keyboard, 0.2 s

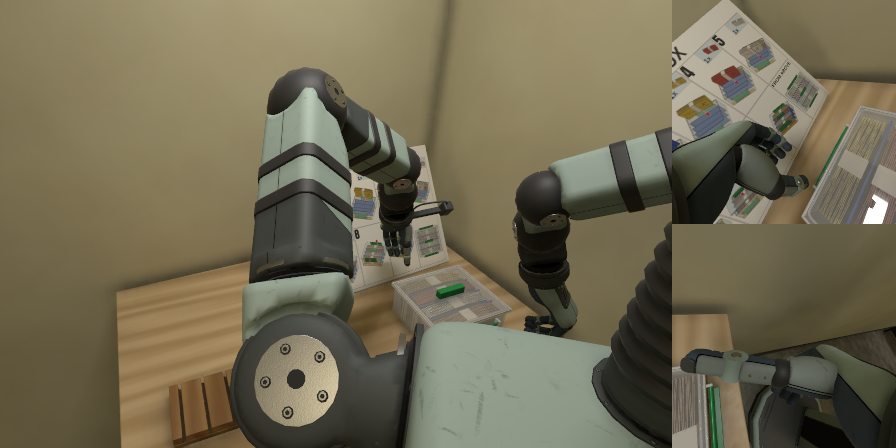R 333 463 505, -23 93 30, 81 35 -47, 36, tips 87 -16 62, 16 32 94, 4 34 92, -9 35 93. L 157 474 722, 22 97 -13, 8 -15 -98, 35, tips 13 -15 105, 18 -63 105, 3 -63 105, -11 -63 102. Base. Camera 584, 1 49 87, 100 -3 0

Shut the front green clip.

R> a17 r2 w14 k1 e13 j2 x3 thumb 5 4 -9 L> a1 w1
